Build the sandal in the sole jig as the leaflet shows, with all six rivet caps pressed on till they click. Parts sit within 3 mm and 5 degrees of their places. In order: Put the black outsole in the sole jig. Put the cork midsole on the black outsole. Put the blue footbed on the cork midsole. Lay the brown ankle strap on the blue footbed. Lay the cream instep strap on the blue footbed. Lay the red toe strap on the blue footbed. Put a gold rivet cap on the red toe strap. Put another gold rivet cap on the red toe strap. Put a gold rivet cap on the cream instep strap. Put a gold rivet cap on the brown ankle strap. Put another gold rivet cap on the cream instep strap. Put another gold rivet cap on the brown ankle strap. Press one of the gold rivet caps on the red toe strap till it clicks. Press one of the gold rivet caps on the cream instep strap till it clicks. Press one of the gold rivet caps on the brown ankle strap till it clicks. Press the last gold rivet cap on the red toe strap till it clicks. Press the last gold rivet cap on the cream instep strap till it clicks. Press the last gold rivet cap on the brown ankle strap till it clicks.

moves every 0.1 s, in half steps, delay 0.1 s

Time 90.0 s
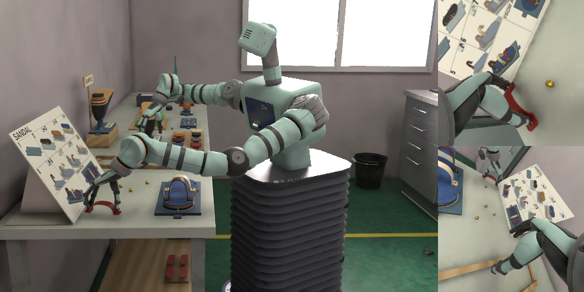C516 R437601651500600500429500429071t513497604i518581605m503581606e458576740 L417627544496597476599500485071t513500604i517416606m503418605e513597556

L504458500
L504474500
hold
hold
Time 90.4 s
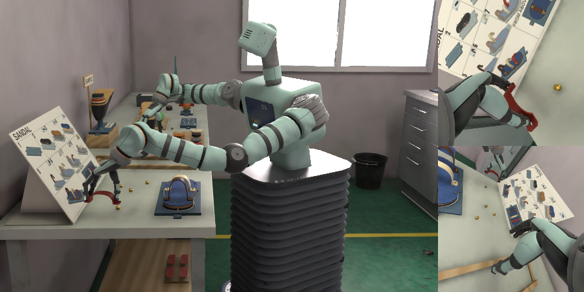C516 R437601651500600500429500429071t513497604i518581605m503581606e458576740 L417622544496597476599500485071t512500604i517416606m503418605e512595555

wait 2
L508494520
L515494544
L523494568
L528494587
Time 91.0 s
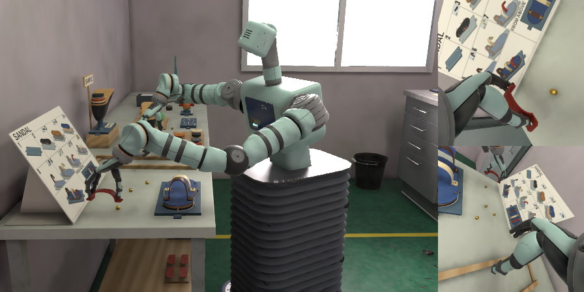C516 R437601651500600500429500429071t513497604i518581605m503581606e458576740 L419621550496597475599500485071t512500604i517416606m503418605e514600557

L536494593
L542492595500498500500
L550492591
L558492585502496498500e512526512
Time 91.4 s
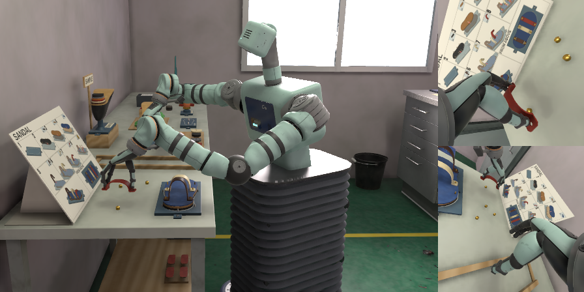C516 R437601651500600500429500429071t513497604i518581605m503581606e458576740 L427620571496597475599501486071t512500604i517416606m503418605e517610563

L566492581502496498500e514522504
L570492577502496498500e514518502
L576492572502494500500e512520506
L579490566502494500500e512516502
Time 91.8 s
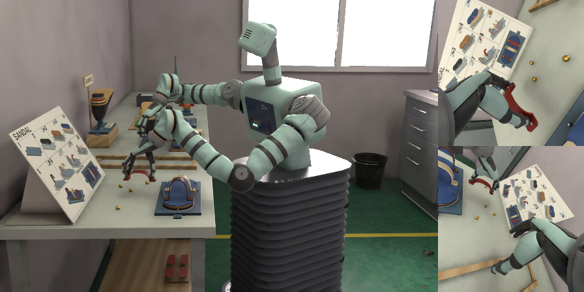C516 R437601651500600500429500429071t513497604i518581605m503581606e458576740 L441619589496597476599501489071t512500604i517416606m503418605e520615563

L589492548502492498500e516520502
L597492528502490498500e522518492
L594498510502490498500e530524489
L582504498500490498500e532520483
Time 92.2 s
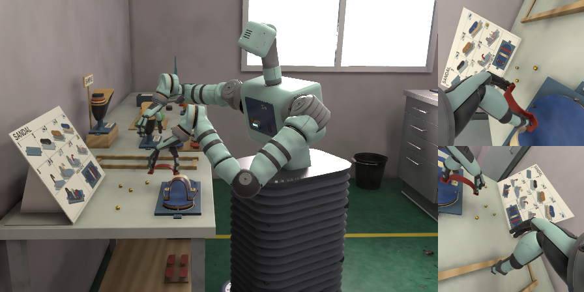C516 R437601652500600500429500429071t513497604i518581605m503581606e458576740 L460618598497597476600502495071t512500604i517416606m503418605e526620562

L554518497500492498500e525508473
L526528497e520504478
L510520498
hold
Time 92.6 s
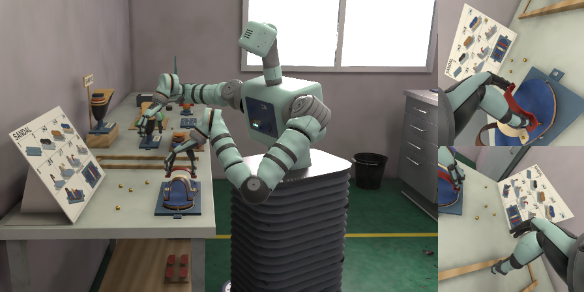C516 R437601651500600500429500429071t513497604i518581605m503581606e458576740 L470623597499597476600501500071t512500604i517416606m503418605e530622558

hold
hold
hold
L502504500502500500500
L500512500
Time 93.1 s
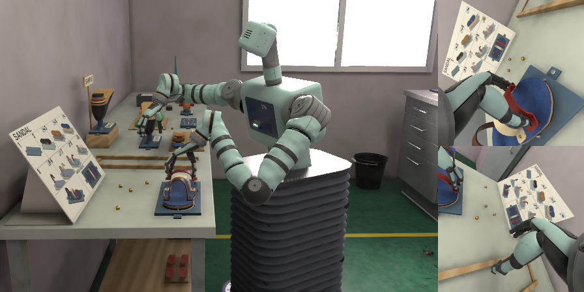C516 R437601651500600500429500429071t513497604i518581605m503581606e458576740 L470623597499597477600501500071t512500604i517416606m503418605e531622558

L502516498
L504514498
L504506498500498500500
L502500500t500498500
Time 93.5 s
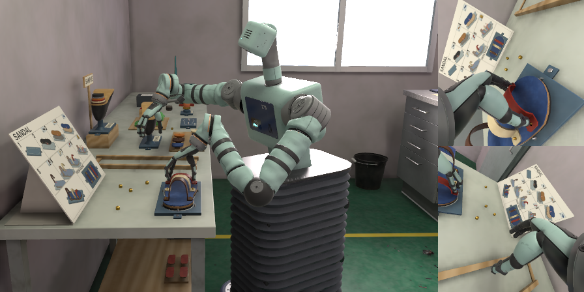C516 R437601651500600500429500429071t513497604i518581605m503581606e458576740 L470627597499597477600501500071t512500604i517416606m503418605e532623557

Lt500499500m500501500
Lt500501500m500499500
Lt500501500i500498499m500498500
Lt500502500m500498500
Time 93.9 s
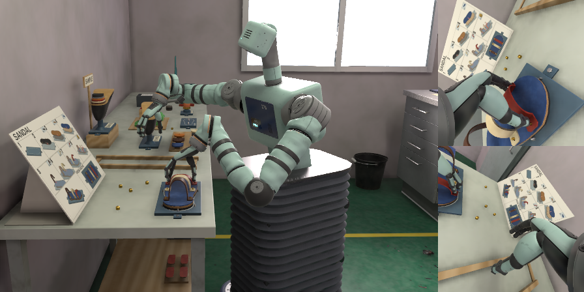C516 R437601651500600500429500429071t513497604i518581605m503581606e458576740 L470627597499597477600501500072t512501604i517416606m503417605e532623557

Lt500506500i500497499m500496500
Lt500508499i500495499m500494500
hold
Li501496499
